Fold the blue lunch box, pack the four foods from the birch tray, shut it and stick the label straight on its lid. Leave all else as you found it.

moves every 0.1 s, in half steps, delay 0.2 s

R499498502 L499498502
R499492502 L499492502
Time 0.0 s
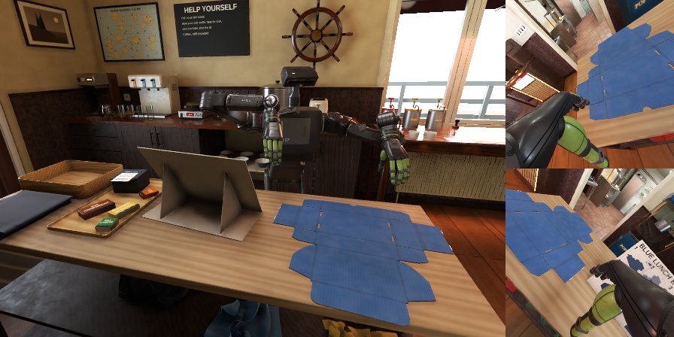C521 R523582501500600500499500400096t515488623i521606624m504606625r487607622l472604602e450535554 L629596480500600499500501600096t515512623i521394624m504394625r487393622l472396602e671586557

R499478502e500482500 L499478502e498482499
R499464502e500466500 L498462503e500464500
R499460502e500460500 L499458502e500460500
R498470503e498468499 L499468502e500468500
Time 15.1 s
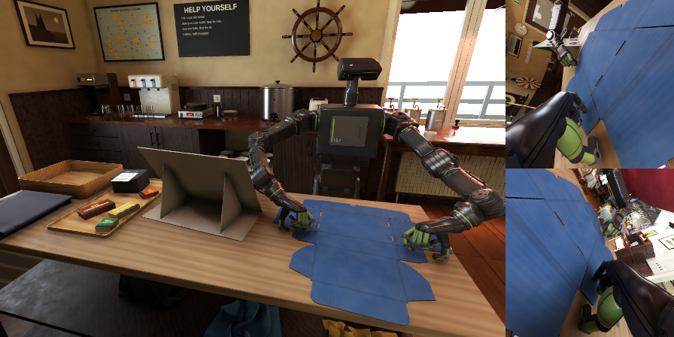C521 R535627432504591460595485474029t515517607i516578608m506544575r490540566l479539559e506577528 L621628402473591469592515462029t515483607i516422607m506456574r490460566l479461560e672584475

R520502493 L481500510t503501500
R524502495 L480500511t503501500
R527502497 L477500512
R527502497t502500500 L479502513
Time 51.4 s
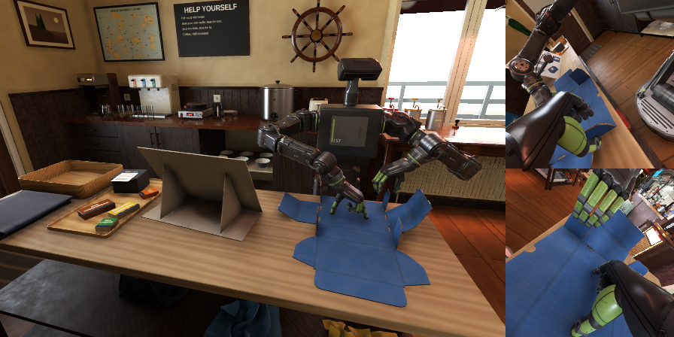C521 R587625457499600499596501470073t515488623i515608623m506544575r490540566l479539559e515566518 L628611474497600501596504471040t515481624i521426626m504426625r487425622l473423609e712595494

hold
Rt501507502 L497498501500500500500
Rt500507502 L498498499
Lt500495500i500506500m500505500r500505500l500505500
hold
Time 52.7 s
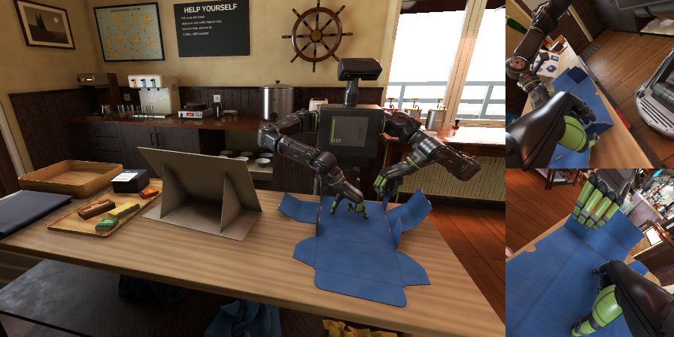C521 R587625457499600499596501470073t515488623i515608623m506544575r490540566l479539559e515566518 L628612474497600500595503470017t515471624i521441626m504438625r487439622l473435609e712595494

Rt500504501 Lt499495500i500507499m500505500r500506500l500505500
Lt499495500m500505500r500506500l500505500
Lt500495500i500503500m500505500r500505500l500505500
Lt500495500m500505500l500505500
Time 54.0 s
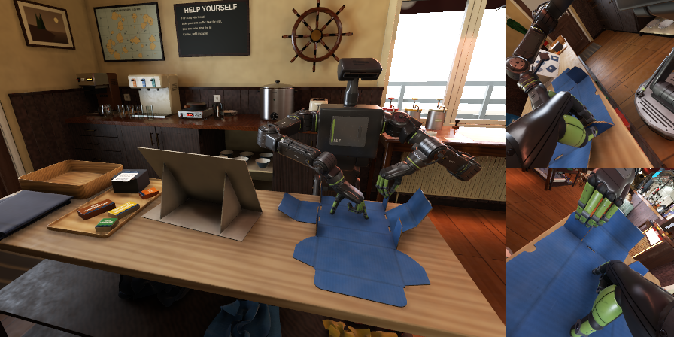C521 R587625457499600499596501470074t515487622i515607623m506544575r490540566l479539559e515566518 L628612474497600500595503470000t515463624i520450625m504448624r487449623l472450609e712595494

hold
L493492484
L487482463
L483480449
Ri502503498 L482486443
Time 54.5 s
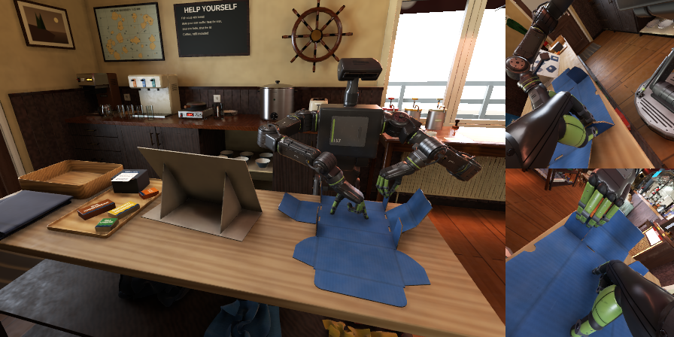C521 R588625457499600499596501470073t515487622i515607623m506544575r490540566l479539559e515566518 L627611471497600501595503470000t516463624i519450625m504449624r487450622l472450609e710595492

L481496441
Rt501505501 L481504441t498481493
L482516443
Ri504503499 L483526449
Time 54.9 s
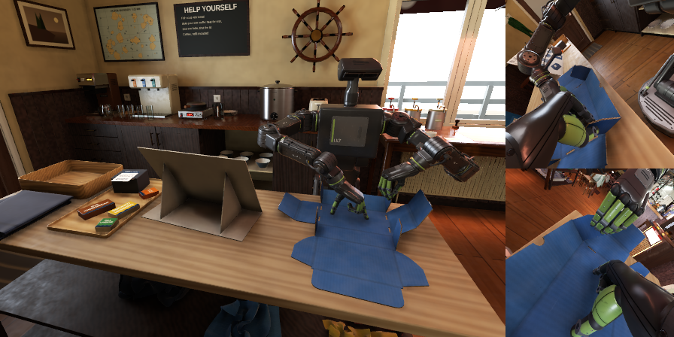C521 R587625456499600499595501470073t514488622i514608623m506544575r490540566l479539559e515566518 L623609460497600501595503470000t518462624i519450625m504449624r487451622l472450609e702593487

L485536454t497483493i500511495m500503498r500501500
L487542458
Ri504502499 L493534473
Ri504502499
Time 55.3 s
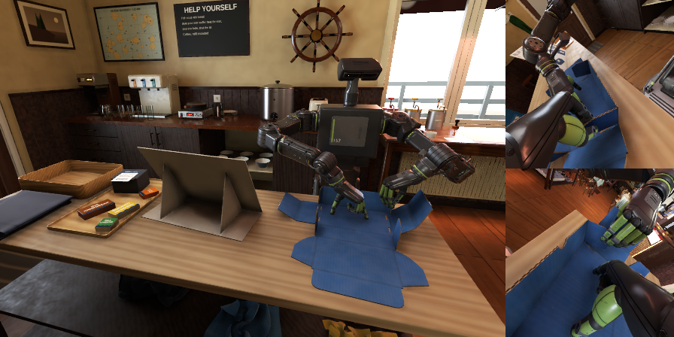C521 R587625456498600499595501470073t515488623i514608622m506544575r490540566l479539559e515566517 L620615450497600501595504470000t515461624i519448625m504447624r488454621l472450609e696594484

Ri504502499 L499506497t499485494
hold
Ri505502499
Ri505502499 L502500501t499490497i500508497m500503499
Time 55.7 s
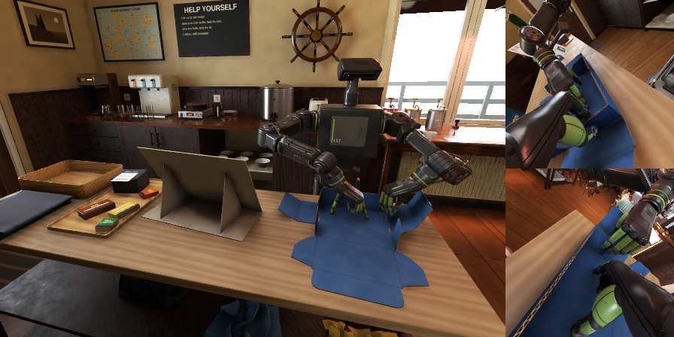C521 R587625456498600499595501470073t515488623i515608623m506544575r490540566l479539559e515566517 L620617449497600501595503470000t515461624i519448625m504447624r487454621l472450609e696595484

Rt501504500i505502499 L502492508t500498499i500502499m500501499
Ri505501499 L504484516t500501500i500498500m500498500r500498500l500498500
L506480522t500503500i500496500m500496500r500496500l500496500
L506476522t500506500i500491500m500492501r500490501l500493500
Ri504501499 L504464516t500521500i500478500m500484501r499478501l500475500
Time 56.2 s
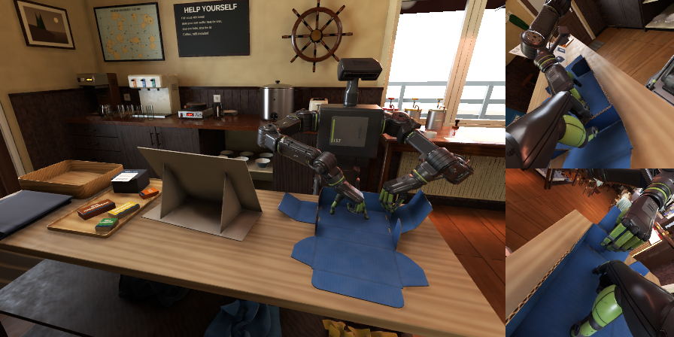C521 R587625456498600499595501470074t516488622i516608623m506544575r490540566l479539559e515566517 L621614453497600500595503470003t515463624i519446625m504445624r487451621l472448609e698594485

L503448511t500517500i501481500m500484501r500480501
L501430507t500512500i501487500m500487500
L497428494498500499500t500503500r501490500l501494499
Rt500505501 L488448468492500502500m500497500l500498500
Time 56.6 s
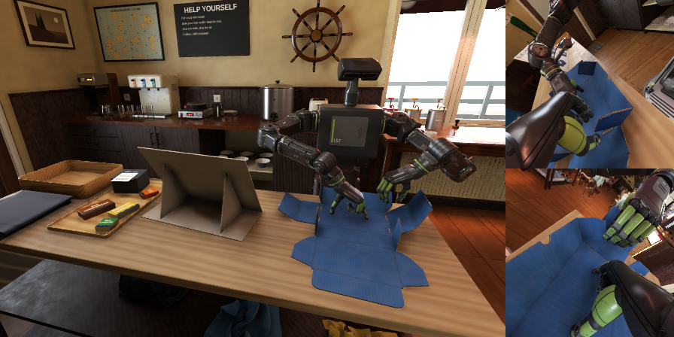C521 R587625456499600499595501470074t516488622i516608623m506544575r490540566l479539559e515566517 L622604454497600500595503470038t515480624i520426625m504429625r487431622l472425609e698590483

Ri503501499 L482472443486500504500i501500500
Ri503500499 L475492423483500506500
Rt499505501 L472504412480500507500
L472508408478500506500
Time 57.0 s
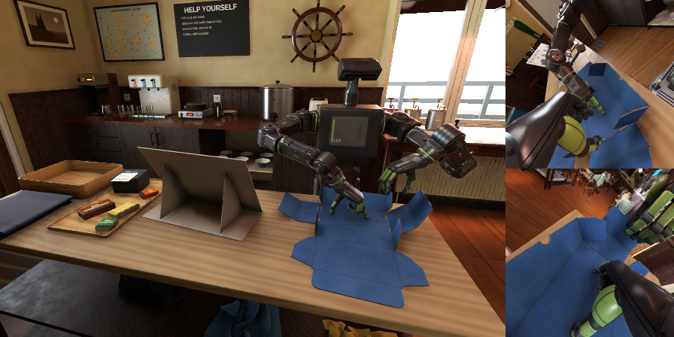C521 R587625456499600499595501470074t516488622i515608623m506544575r490540566l479539559e515566517 L617596440493599490595503470040t515481624i521426625m504426625r488425622l472423609e691585479

L472508408475500507500
L472508408475500507500
L475508419478500506500
L486506453
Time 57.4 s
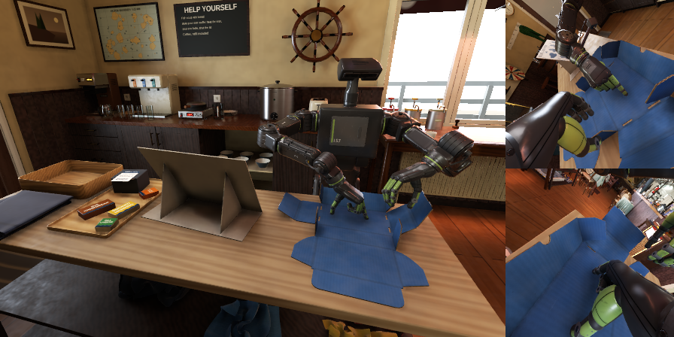C521 R587625456499600499595501470074t515487622i515608623m506544575r490540566l479539559e515566518 L611598422489597476595503469040t515481624i521426625m504426625r488425622l472423609e681581476

Ri503500500
L500498500
hold
hold
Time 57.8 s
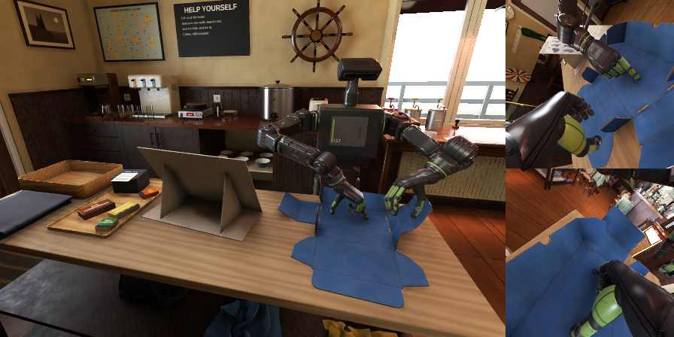C521 R587625456499600499595501470074t515487622i515608623m506544575r490540566l479539559e515566518 L609599416488595471595503469040t515481624i521426625m504426625r488425622l472423609e678580475

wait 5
Ri504500500
Ri504500500
Rt499505501i504500500 L498512499e504498500
L495538497e502512504
L493556496500502500500
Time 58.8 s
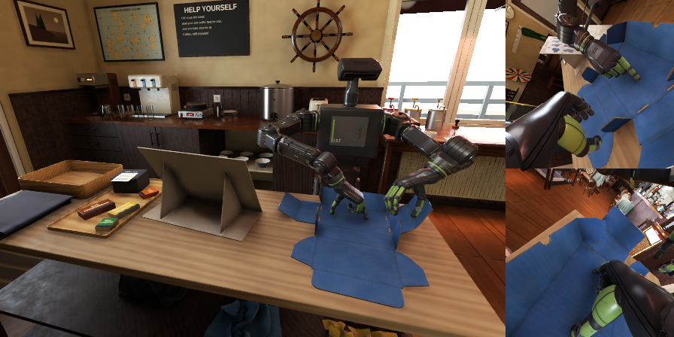C521 R587625456499600499595501470074t515487622i515608623m506544575r490540566l479539559e515566518 L609601416488595471595503469040t515481624i521426625m504426625r488425622l472423609e678580475

L492564498500504500500
L492546498
L496522500
hold
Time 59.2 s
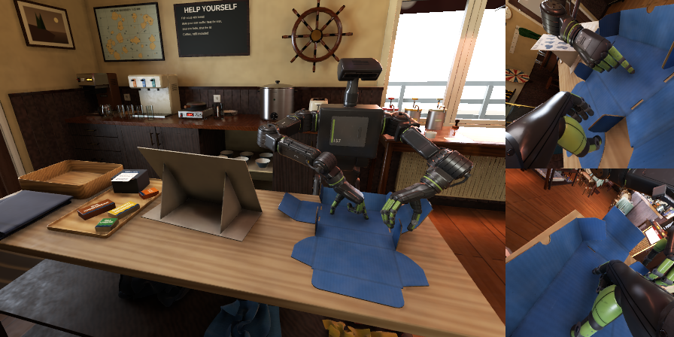C521 R587625456499600499595501470074t515487622i515608623m506544575r490540566l479539559e515566518 L608612415487595472595503468040t515481624i521426625m504426625r488425622l472423609e677585476

hold
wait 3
Lt500495500i500505500m500505500r500506500l500504500
hold
Lm500505500l500505500
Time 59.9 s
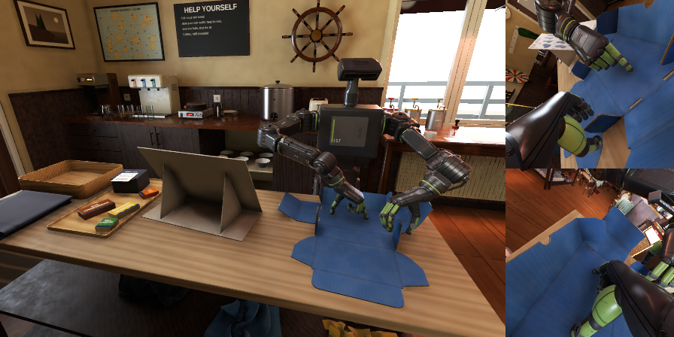C521 R587625456499600499595501470074t515487622i515608623m506544575r490540566l479539559e515566518 L608612415487595471595503468036t515479624i521428625m504428625r488428622l472425609e677585476

Lt500496500i500505500m500505500r500506500l500505500
Lt500497500i500505500m500505500r500506500l500505500
Lt500497500m500505500r500506500l500505500
Lt500496500i500505500m500505500r500506500l500505500
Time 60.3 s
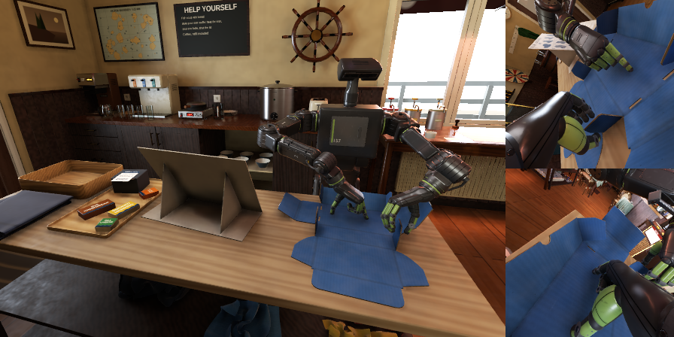C521 R587625456499600499595501470074t515487622i515608623m506544575r490540566l479539559e515566518 L608612415487595471595503468026t515475624i521433625m504433625r488434622l472430609e677585476

Lt500496500i500505500m500505500r500506500l500506500
Lt500496500i500505500m500505500r500506500l500506500
Lt500496500i500505500m500505500r500506500l500506500
Lt500496500i500505500m500505500r500506500l500506500
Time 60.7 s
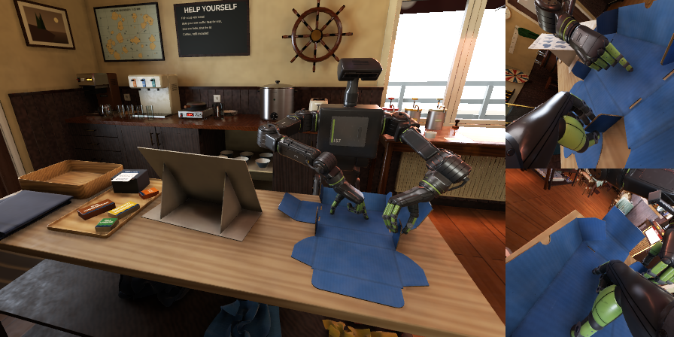C521 R587625456499600499595501470074t515487622i515608623m506544575r490540566l479539559e515566518 L608612415487595471595503468016t515471624i521439625m504439625r488441622l472437609e677585476

Ri504501499 Lt500496500i500505500m500505500r500506500l500506500
Lt500496500i500505500m500505500l500506500
Lt499496500i500505500m500505500
Lt499495500i500505500m500504500
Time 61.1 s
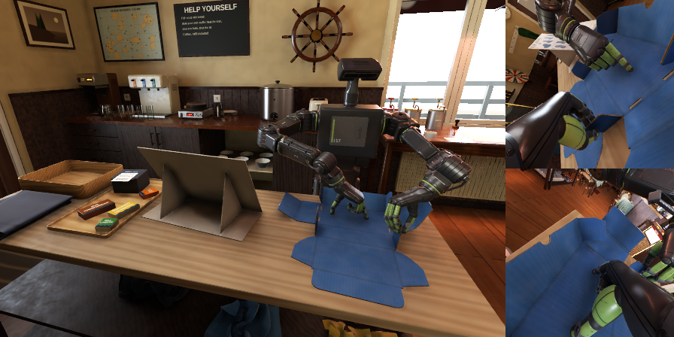C521 R587625456499600499595501470074t515487622i515608623m506544575r490540566l479539559e515566518 L608612415487595471595503468006t516466624i521445626m504445625r488448622l472444610e677585476

Lt500495500l501501500
Lt500497499i500502499m500501499r500504500l501505500
L500500500t501490496i499505497m500503498
Lt502483493i499509496m500505497
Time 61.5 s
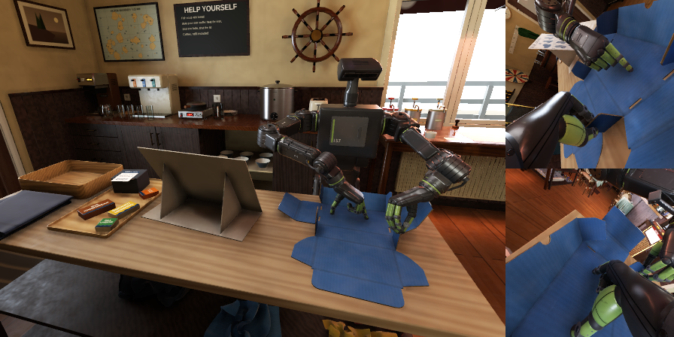C521 R587625456499600499595501470074t515487622i515608623m506544575r490540566l479539559e515566518 L608612415487595471595503468000t515463625i521448626m504448626r488449622l472447610e677585476

Lt502481492i499510495m501506497
Lt502482493i499511496
L501498503m501507497
L504490516
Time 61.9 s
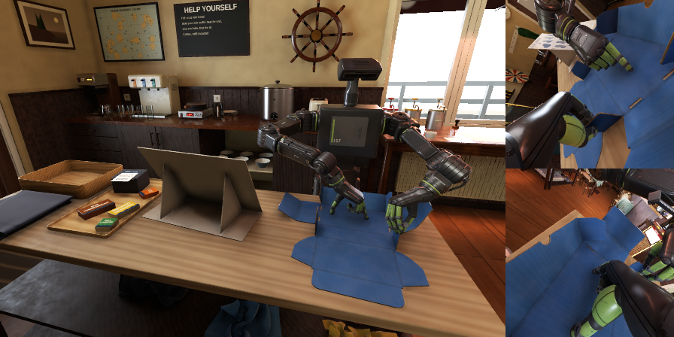C521 R587625456499600499595501470074t515487622i515608623m506544575r490540566l479539559e515566518 L608612415487595471595503468000t515461624i521448625m505448625r488453622l473451610e677585476

L511482534
Rt498505501 L515482550
L517484556
L517492558
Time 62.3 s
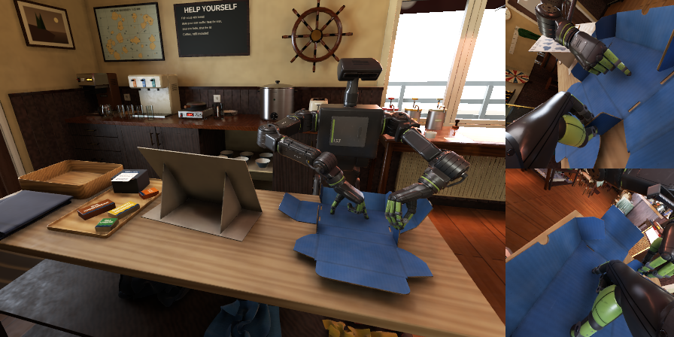C521 R588625457499600500596501470074t515488622i519608623m506544575r490540566l479539559e515566517 L610610422487595471595503468000t514462624i521449626m504449625r488453622l473451609e683588478

Ri498500499 L516502557
L516516557503502499500
Ri497500499 L515530555
Ri498500500 L514544547t506482493m500505497r501506497
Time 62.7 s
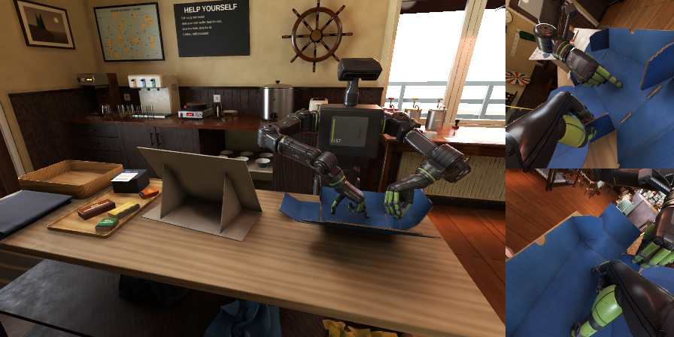C521 R588625457499600500596501471073t515488622i519609623m506544575r490540566l479539559e515566517 L614609433486594469595504468000t512461623i521448626m504449625r487450623l473451609e692592482

Ri498499500 L512554539
Ri497499500 L509548524
Rt500504501i497497500 L505534507
Ri497496501
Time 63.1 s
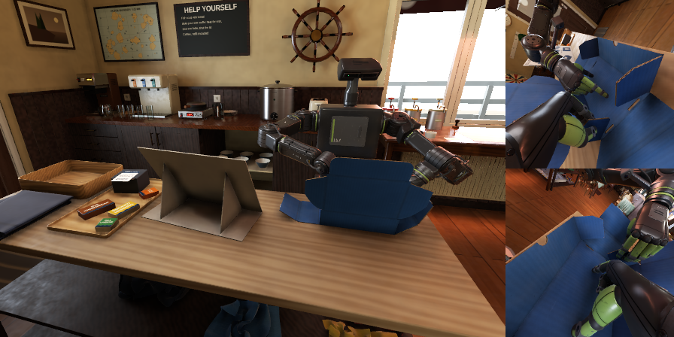C521 R588625458498600500596502471074t513489622i517610622m506544575r490540566l479539559e515566517 L616615441486594470594504467000t515461623i521448626m504450624r487452622l473451609e698597486

Rt501504501i497495501 Li499512495m500504499r501504498
Rt502504501i497494502
Ri497493502
Ri497493503
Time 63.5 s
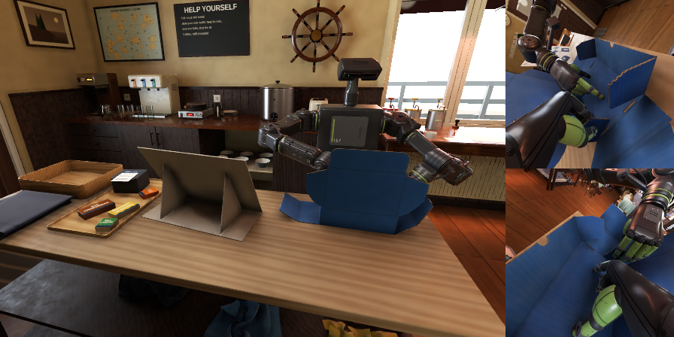C521 R588625458498600500596502472074t513489622i516610622m506544575r490540566l479539559e516566517 L616615441486594470594504467000t515461623i522448626m504450625r487452622l473451609e699597487

Rt503503501i498492503
R493500496i498491503
R494458490502506497500i498491503e493474505
R498414487499508497500i498491503 Lt502484494i498513494
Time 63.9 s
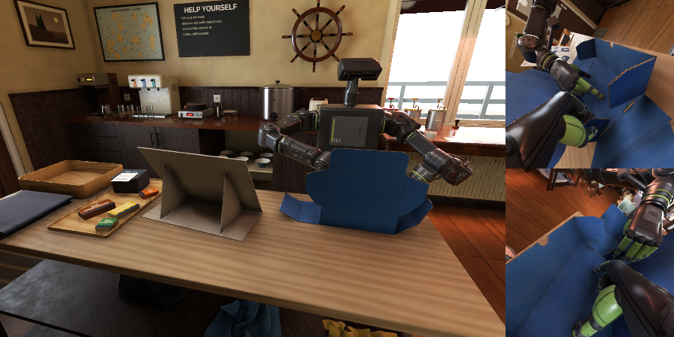C521 R588624457498600500596502471069t515490623i514605624m506544575r490540566l479539559e515566517 L616616441486594470594504467000t516461623i522448626m504450625r487452622l473451609e699597487

R501390494498506499500t500498500i501501500
R493398508499502495500t499497500i502504499
R479420525498502487500t499497500
R459446543497502477500i501503499e438500557
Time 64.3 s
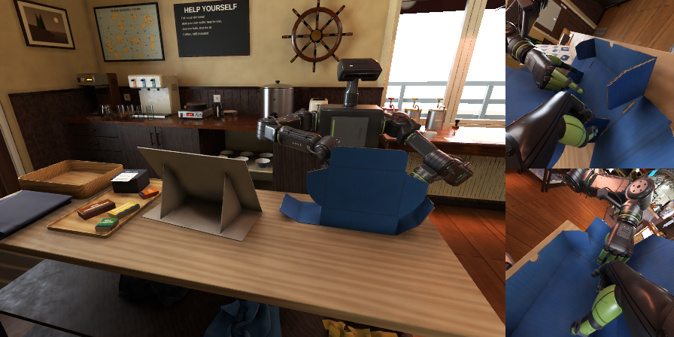C521 R587605456501600499595499468069t516489623i514603625m506544575r490540566l479539559e514556519 L616616440486595471594504467000t516461623i523448626m504450625r487452622l473451609e699597486

R441468559496502470500e423520578
R434482568495502465500e420540595 Le500498500
R434488571496500463500e427550603
R434486568496500463500e441542604
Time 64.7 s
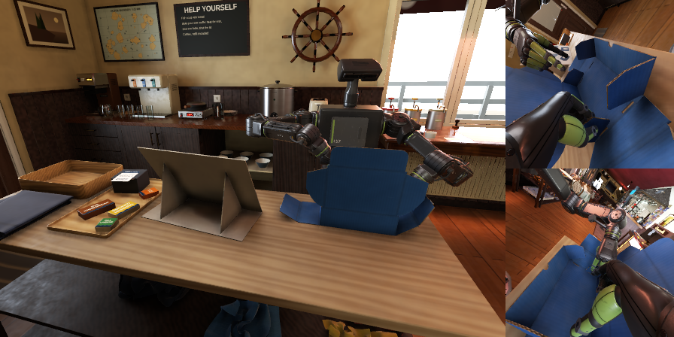C521 R577597468521598496592479467071t515488623i515603624m506544575r490540566l479539559e498560535 L616616440486595471594503467000t516461624i523448626m504450625r488452621l473451609e699597486

R435492569496502463500
R450488555496502470500
R476494526
hold
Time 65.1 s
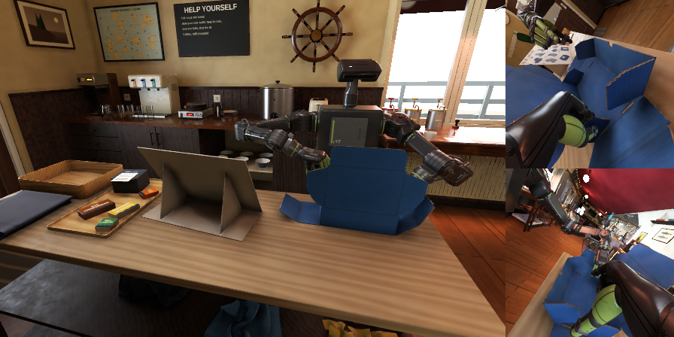C521 R564594482545589491583454467071t515488623i515603625m506544575r490540566l479539559e488568557 L616616440486595470594503467000t516461624i523448626m504450625r488452621l473451609e699597486

Lt500483494i496514494
hold
R502498501
hold
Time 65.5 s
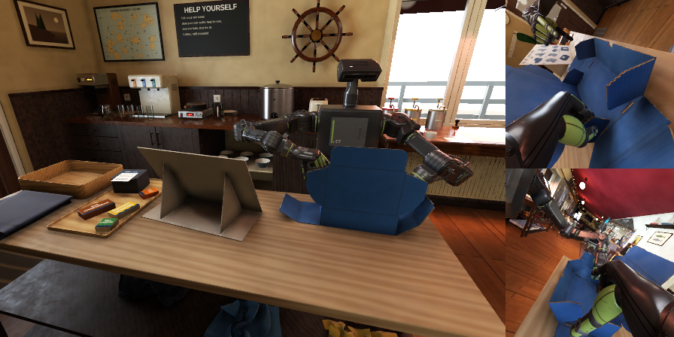C521 R563594482546588492582454468071t515488623i515603625m506544575r490540566l479539559e488569558 L616616440486595471594503467000t515461624i519448626m504450625r487452622l473451609e699597486

R504500500
hold
hold
hold
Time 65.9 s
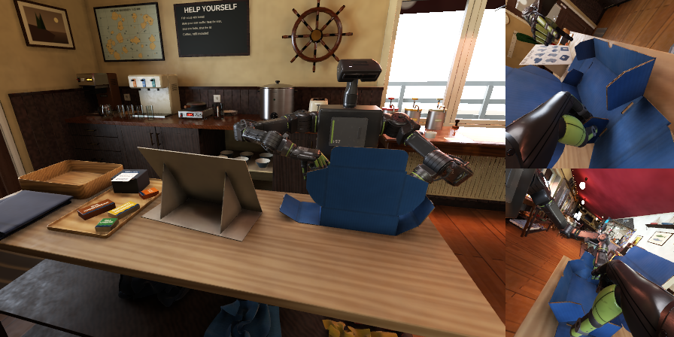C521 R564594482546588492582454468071t515488623i515603625m506544575r490540566l479539559e488569558 L616616440486595471594503467000t515461624i519448626m503450625r487452622l473451609e699597486

hold
Rt514508502i501506498m500500504r500500501
Rt543533499i504518492m499506526r500499513l500499504
Rt559564483i508532481m497546550r497523546l498505526
Rt544586462i509532478m498599531r492573549l488537544 Lt500485494i501514494r501504498
Rt501588452i508526478m499603500r493603517l484575528
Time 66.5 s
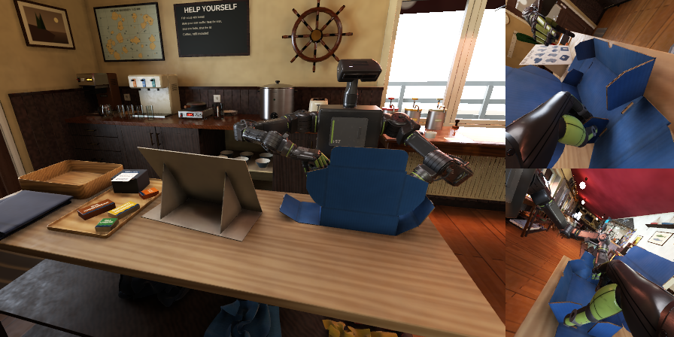C521 R564594482546588492582454468055t556515623i519619618m505550603r490539583l477537566e488569558 L616616440486595471594503467000t515461624i519448626m503450625r487452622l473451609e699597486

Rr495585487l484578501
Rt479530481i502504494l487549483
Rt490508495i501501499
R502502501t495502500m500501498r500502497l499505495
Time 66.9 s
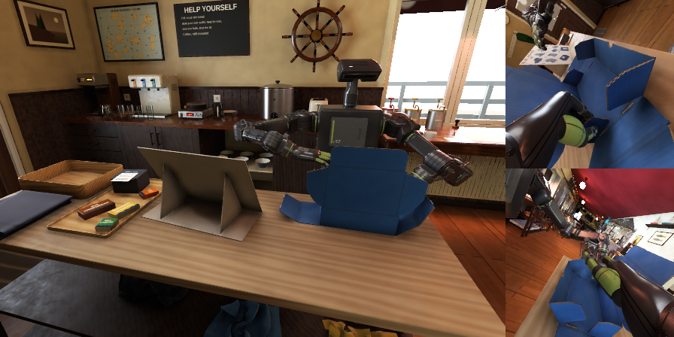C521 R564594482546588492582454468031t559603574i527643597m504653603r482644599l461619589e488569558 L616616440486595471594503467000t515461623i520448626m504450625r488452621l473451609e699597486

R505534507504496498500
R507572516508494498500i500500499
R508594518508492498500
R509594517508492498500t500500499i500501498e506536497
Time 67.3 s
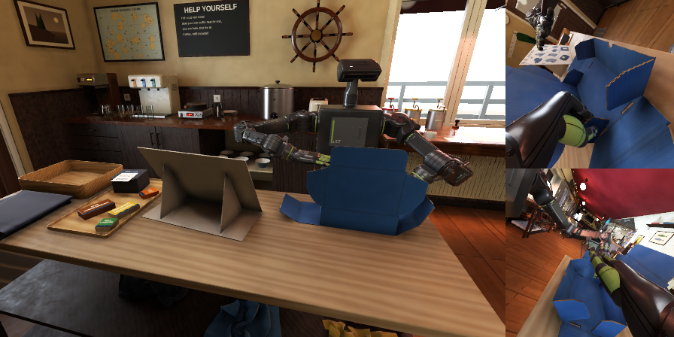C521 R565602484548588496583454468030t555603575i527644597m504653602r482644598l461622585e488572558 L616616440486595471594503467000t515461623i520448626m503450625r488452621l473451609e699597486

R507582511507496499500i500501498e508526491
R503566502505498499500
R496540486505500499500
R492518470504500500500t500501500
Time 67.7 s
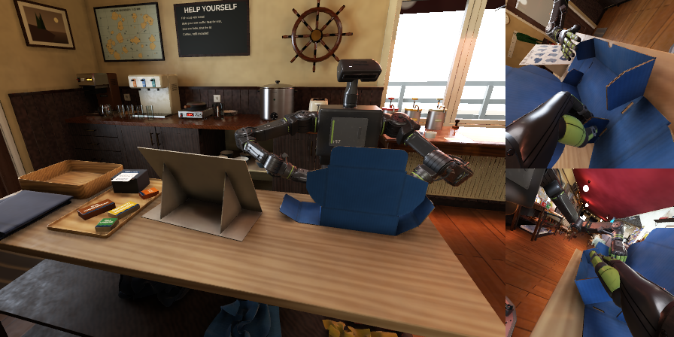C521 R566620486549587502583454469029t555604574i527642600m504653602r482644598l461622585e490579556 L616616440486595471594503467000t515461623i520448626m504450625r488452621l473451609e699597486

R492510466503500499500
R492512466503500499500i500502497
R492516466
R491520467502500501500t501499500i500502497 Lt499485494
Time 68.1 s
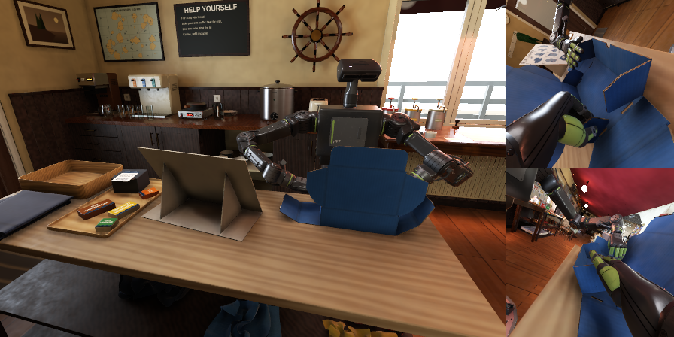C521 R564624478550586505583454468028t556604574i527641600m504653602r482644598l461622585e492582551 L616616440486595471594503467000t515461623i520448626m504450625r488452621l473451609e699597486

R493524468499500502500t500499501i500503496
R493528468495500504500t498499503
R498528471493500505500t499499503e514508480
R501530473492500507500t498499504l499500500e514506480
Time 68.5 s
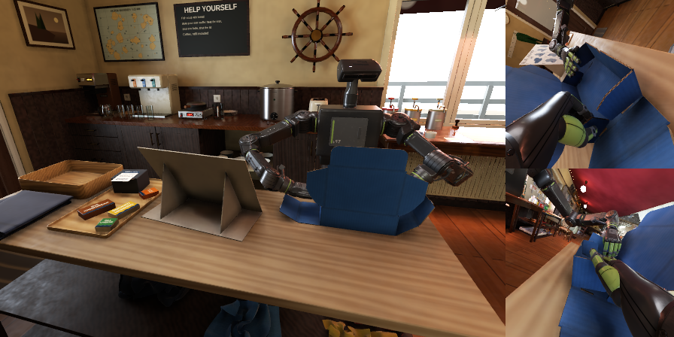C521 R562626470550586502582453469027t556605571i526641600m504653602r482644598l462623585e496584545 L616616440486595471594503467000t515461623i520448626m504450625r488452621l473451609e699597486

R502528485i501502497l498500500
R500526496t500498504l497499501
Rt500497505l497498502
Ri500503497l497497503
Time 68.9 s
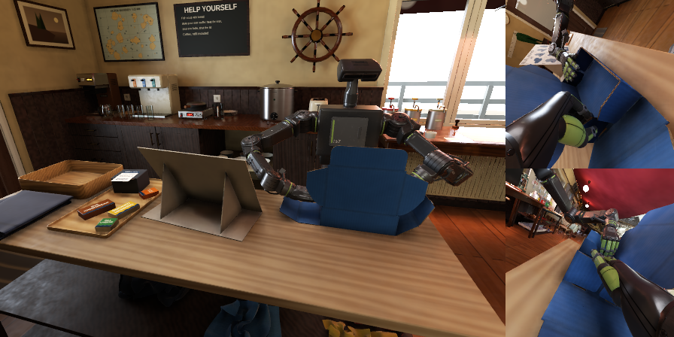C521 R562626467549587499583452471026t554606572i527641600m504653602r482644598l462625583e497585542 L616617440486595471594503467000t515461623i520448626m504450625r488452621l473451609e699597486

Rt501497505l497497503
Rt504495505l497497503
Rt505495505i500502497 Lt499488496i500511496m501503499r501503499
Ri500501498l497497503 Lt499495499i500504499m500501500r500501499
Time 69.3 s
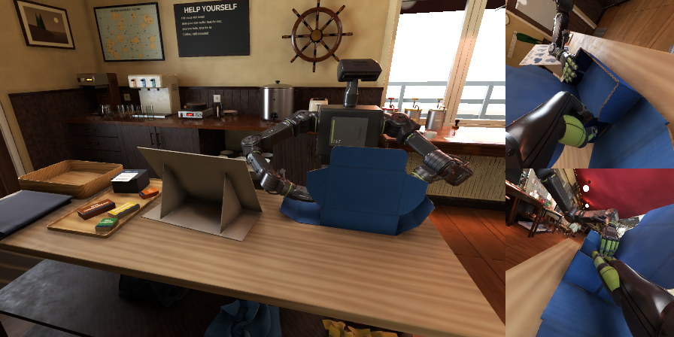C521 R562626467549587498583452471028t551606574i527643597m504653602r482644598l461623584e497585542 L616617440486595471594503467000t515461623i520448626m504450625r488452621l473451609e699597486

Rt507495504i500500499l497497503 L504504498501498498500t500501500i500499500m500499500r500499500l500499500
Rt507495504i500499501l497497504 L505504499501496498500t500503500i499497500m499497500r500497500l500497500
Rt506495504 L505502499t500505500i500495500m500495500r500495500l499495500
Rt506495504l498497503 L504500500t500516500i499480500m499479501r499480500l499479501
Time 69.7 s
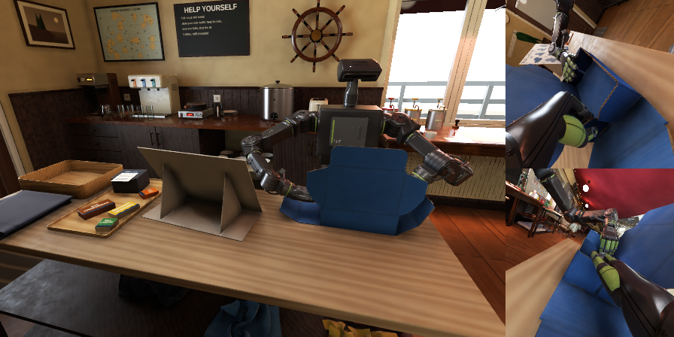C521 R562626467549587498583452471029t554604575i527644596m504653602r482644598l460624584e498585542 L617617440487595471595503469002t515464624i521446626m503448625r487450622l473450609e699597486

Rt505496504l498498502 L504498500500496500500t500527500i500474500m500471500r500467500l499472501
Rl498498502 L504496500t500521500i500476499r501476500l500475500
Rt505496503l499498502 L504496500500496500500t500512500m501487499
L503496502r500495499l501491498
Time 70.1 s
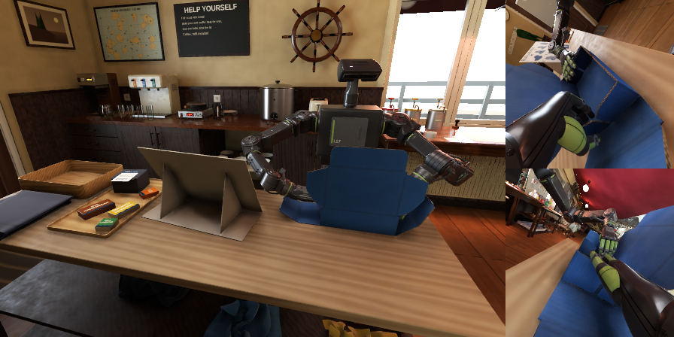C521 R562626466549587498583452471030t556604575i527643597m504653602r482644598l459624584e497584542 L618617440488595470595503470049t515486624i521423626m503422626r487422622l472424611e700597487

Rl499496504 L502492501500498500500i500499500
L502466501
Rl499497503 L500432500r500499500l500499500
L500410500
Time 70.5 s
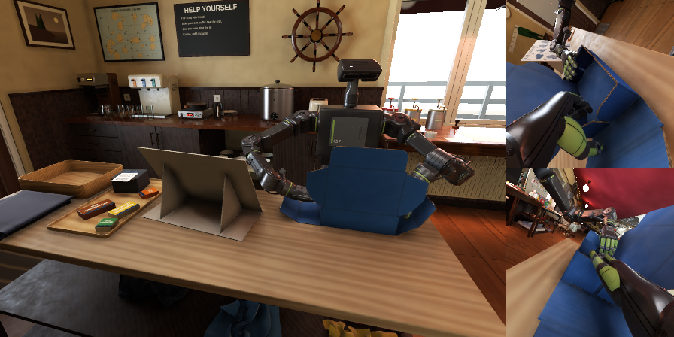C521 R562626466549587498583452471030t556604575i527643597m504653602r482644598l460622585e497584542 L619612440488595470596503472056t515489624i521418625m504418625r487417621l473415609e701596487

L500402500
Rl499498503 L507408499504500500500
L519422499512500500500
Rl499498503 L539452497522500501500
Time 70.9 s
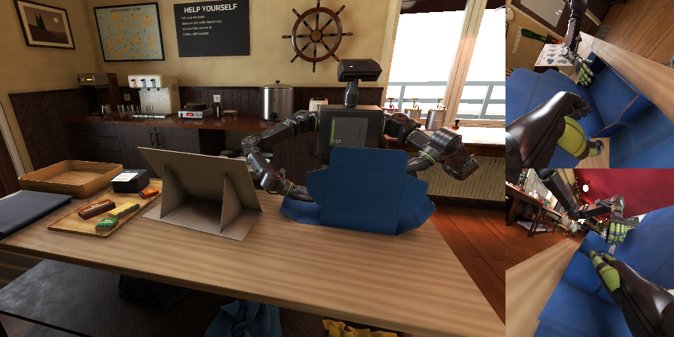C521 R562626466549587498583452471030t556603575i527643597m504653602r482644598l460623585e497584542 L620592441488595472596504472056t515489624i521418625m504418625r487417621l473415609e698587482

Rt503497503l499498502 L559480494531500502500
Rl499497503 L568496493536502502500
L569496496535500504500
L570502510529492505500
